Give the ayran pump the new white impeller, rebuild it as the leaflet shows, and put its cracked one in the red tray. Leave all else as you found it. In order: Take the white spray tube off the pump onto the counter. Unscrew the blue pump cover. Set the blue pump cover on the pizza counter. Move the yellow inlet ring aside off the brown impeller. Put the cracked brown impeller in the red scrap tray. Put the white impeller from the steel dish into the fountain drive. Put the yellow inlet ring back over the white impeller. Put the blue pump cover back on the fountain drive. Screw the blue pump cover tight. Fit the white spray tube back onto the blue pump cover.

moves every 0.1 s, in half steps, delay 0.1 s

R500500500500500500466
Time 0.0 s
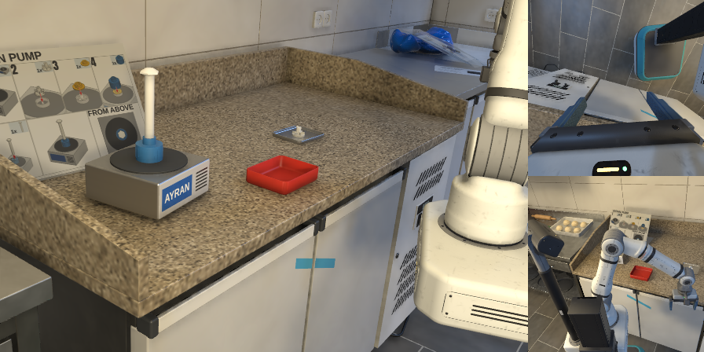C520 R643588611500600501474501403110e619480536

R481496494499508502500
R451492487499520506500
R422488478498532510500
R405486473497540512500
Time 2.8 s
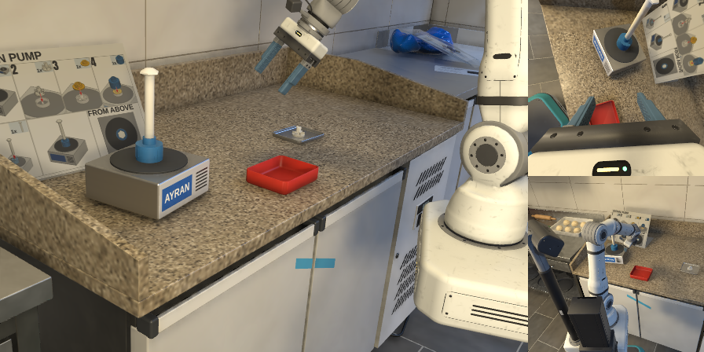C520 R498566569442581491443467575076e594477519

R389480470471536511500
R390480471469536510500
R390480471466536511500
R390482472466534511500
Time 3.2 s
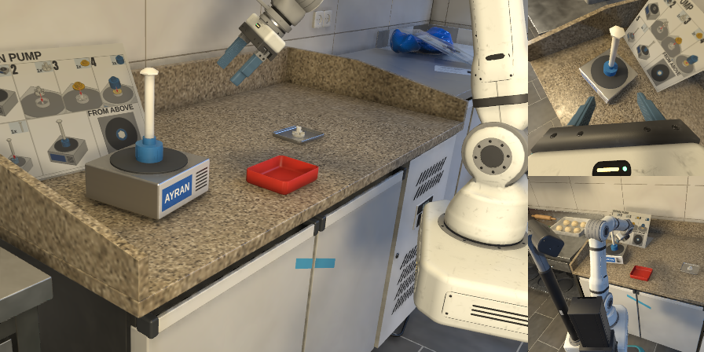C520 R475562563434574490467483593076e584479522

R400484475469530510500
R418486478474524508500
R447488487484516506500
R476494494
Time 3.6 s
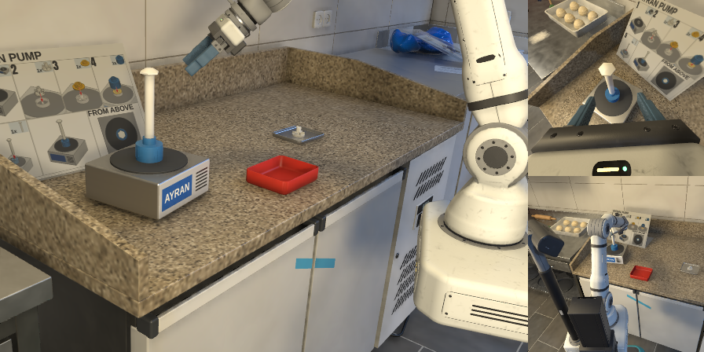C520 R458559558428569488484500599076e575482524

R496498500499502502500
hold
hold
hold
R485516489500500500476
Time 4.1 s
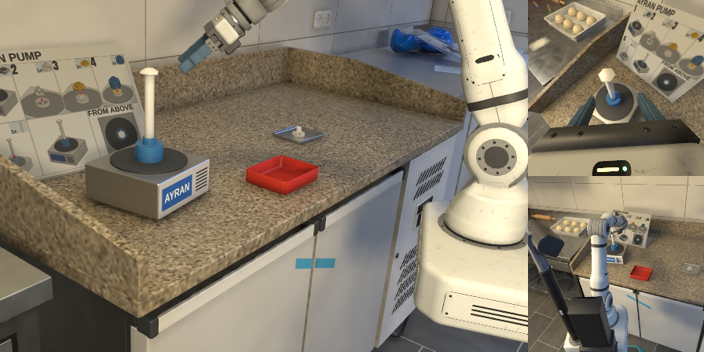C520 R457559558428568489485500599076e575482524

R468534479
R451550472
R446552474
R448550479
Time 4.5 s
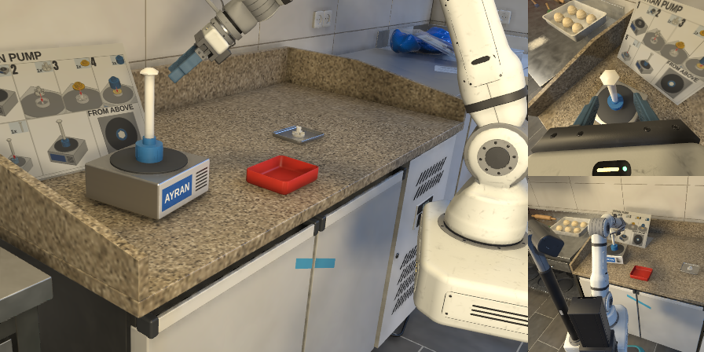C520 R450566554428568489485500599054e567486525

R454546486
R464536493
R476524496
R487510499
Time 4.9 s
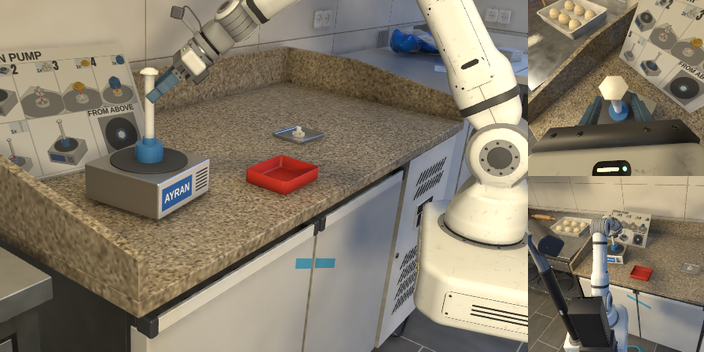C520 R441575551428568489485500599052e558491527

hold
R500500500
hold
R500500500500500500491
R500500500
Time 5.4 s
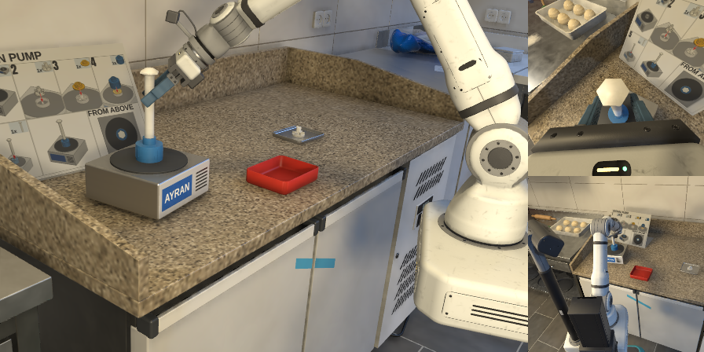C520 R440576551428568489485500599052e558491527

R499502497500500500460
R499502497500500500460
R500502500500500500465
hold
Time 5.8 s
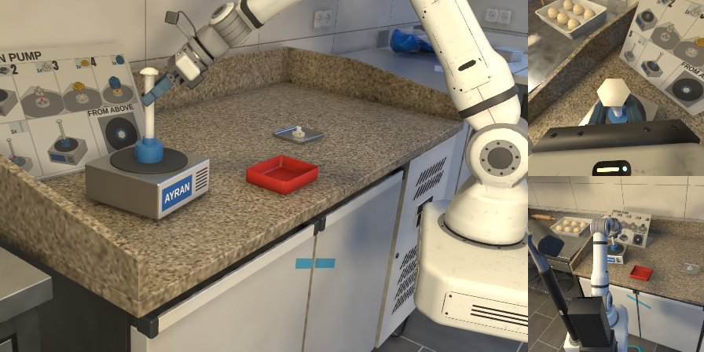C520 R440577551428568489485500599021e557492527

hold
hold
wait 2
R500488500
R500476500
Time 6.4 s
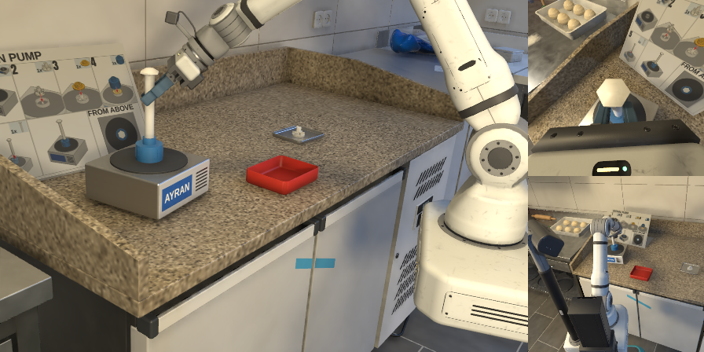C520 R440577551428568489485500599019e558492527

R501454498
R500450496
R496460489
R492478479500496500500
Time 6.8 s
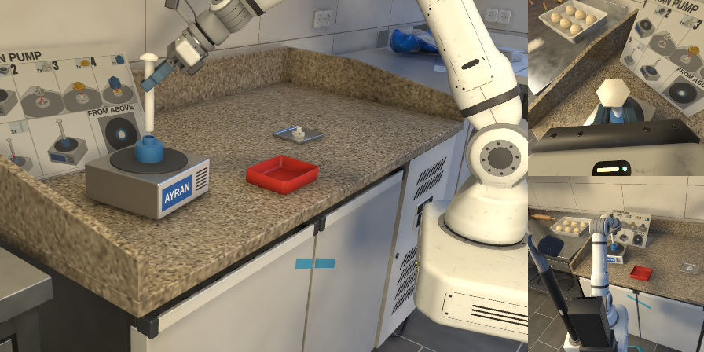C520 R439568550428568489485500599019e561489525

R484502458500492500500
R476522437500488500500
R469542418500486500500
R467554413500484500500
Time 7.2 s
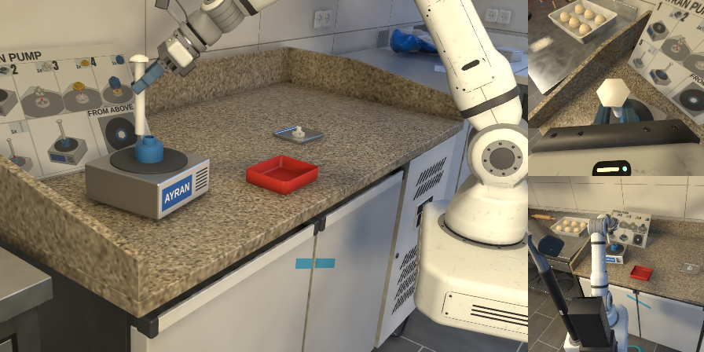C520 R435571538429569484477500597019e556491523

R467564413499484502500
R470570416499484502500
R472576420500486500500
R475576428500486500500
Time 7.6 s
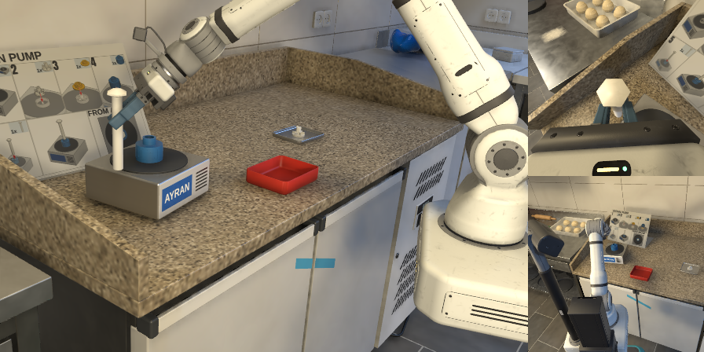C520 R428586520431568476467500594019e546498519

R480572443500488500500
R485568460499492502500
R492566479
R499562493500498500500
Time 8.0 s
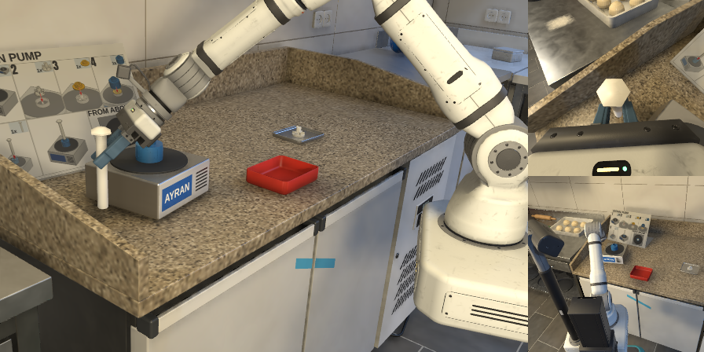C520 R425601511432568471461500592019e538505517

R501546498
R501528498
R500514500
R500504500
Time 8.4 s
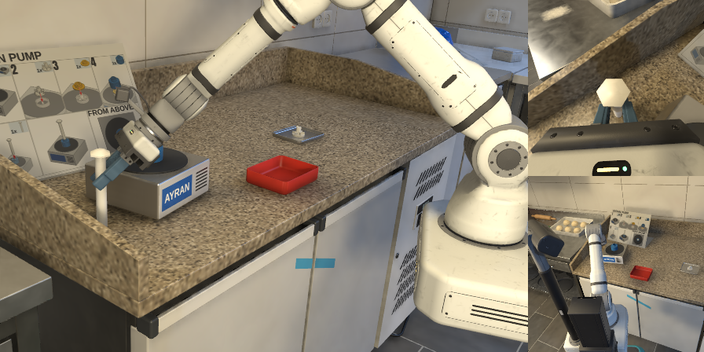C520 R425608510433568471460500592019e535508517

hold
hold
R500504500500500500531
hold
hold
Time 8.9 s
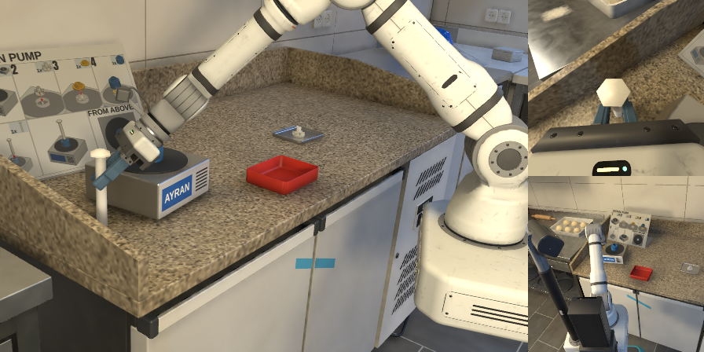C520 R425608510433568471460500592026e534509517

hold
hold
hold
hold
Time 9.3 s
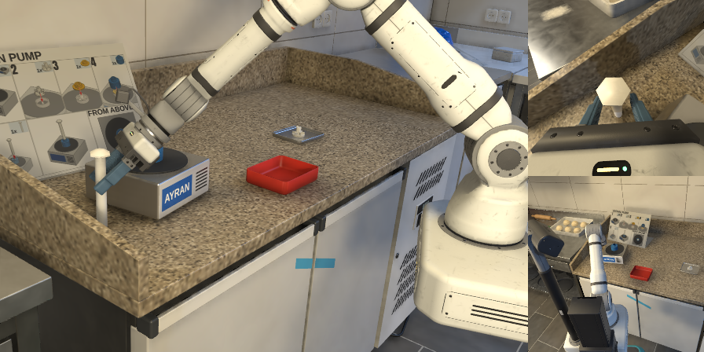C520 R425608510433568471460500592050e534509517

hold
R520478509
R540458518
R556442527501500498500
R559444531501500494526
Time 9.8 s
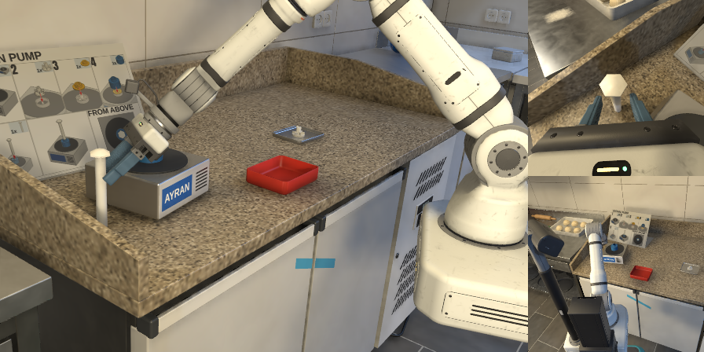C520 R431601514433568471461500592050e541502518

R551454534505502485500
R544464539509504475500
R536468547510506467500
R535472555512506464500
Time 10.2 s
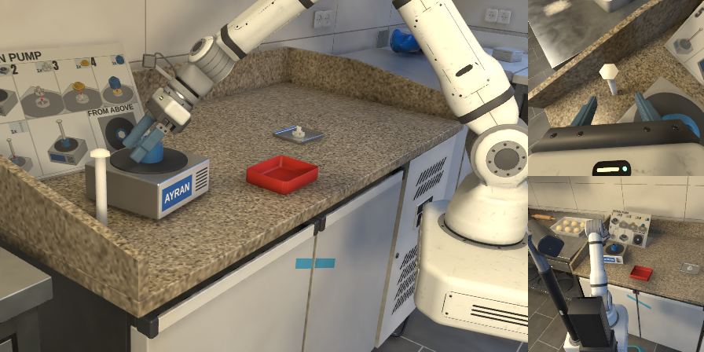C520 R440593520441577475462501593074e549496519

R529474561515506463500
R523478561515508461500
R514484561514508460500
R507490562513508462500
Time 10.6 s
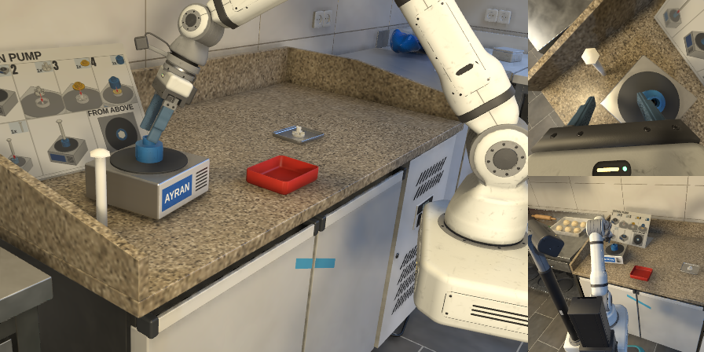C520 R446588534466593486468502595076e549496521

R497496565515506463500
R490500561515506463500
R485504553513506466500
R485508544510506472500
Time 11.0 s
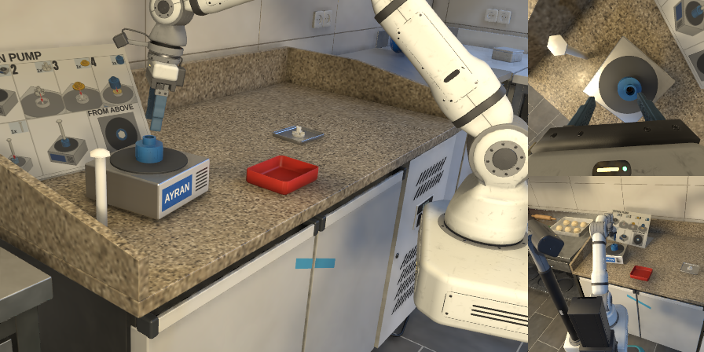C520 R445587546491600496473501596076e537507525

R489522530506504481500
R492542518504502491500
R495560511502500496500
R498570504
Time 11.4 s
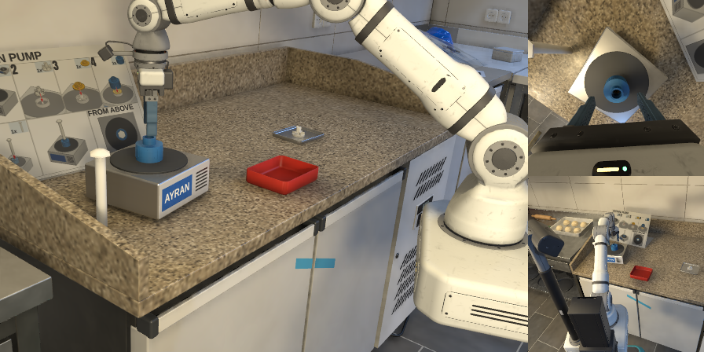C520 R443595551500600500474500597076e530517528

R500566500
R501552498
R501528498
hold
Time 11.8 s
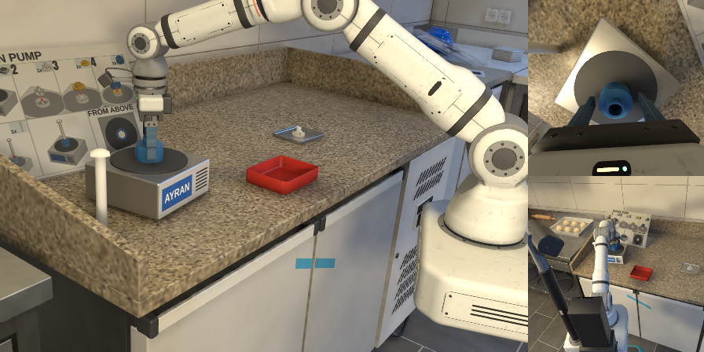C520 R443606551500600500474500597076e528520528

hold
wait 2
R500502500500500500491
R498504499500500500460
R498502499500500500460
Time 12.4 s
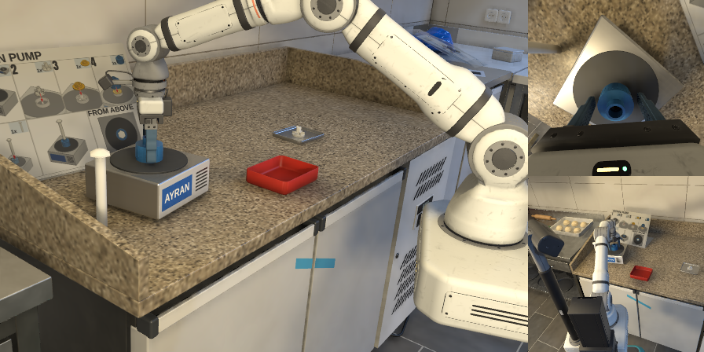C520 R443607551500600500474500597068e528520528

R500500500500500500460
R500498500500500500460
R500498500500500500490
R500498500500500500490
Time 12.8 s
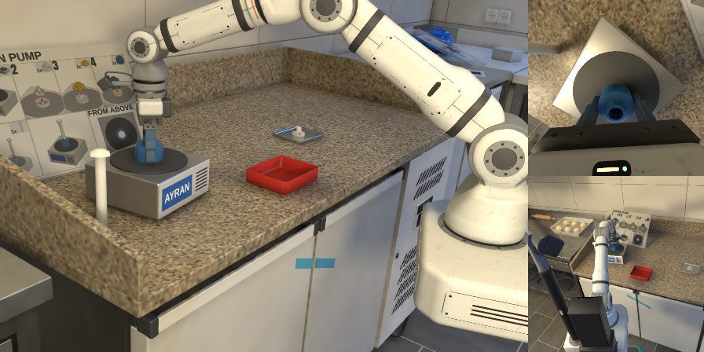C520 R442607551500600500474500597056e528520528

R500498500500500500490
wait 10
R500496500500486500500
R500496500500470500500
R500496500500450500500
R500496500500432500500
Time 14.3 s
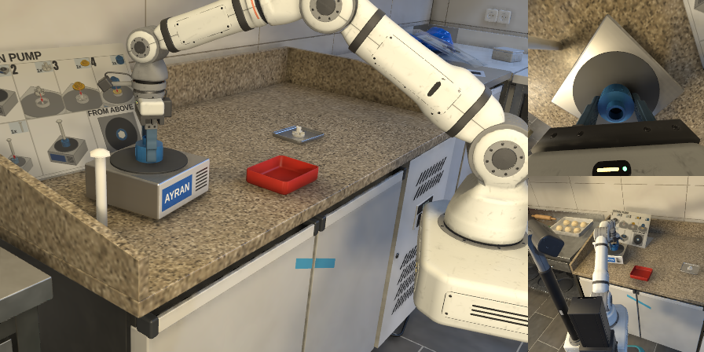C520 R442607551500600500462500592056e528520528

R500496500500414500500
R500496500500400500500
R500496500500392500500
R500496500498390499500
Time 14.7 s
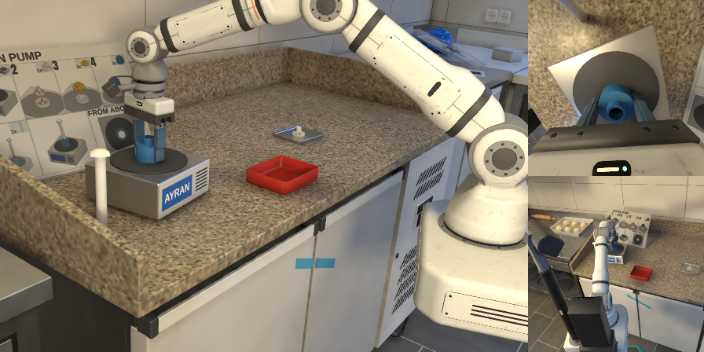C520 R442607551500600500414500551056e528520528

R500496500498392499500
R500496500498392499500
R500496500498392499500
R500496500498392499500
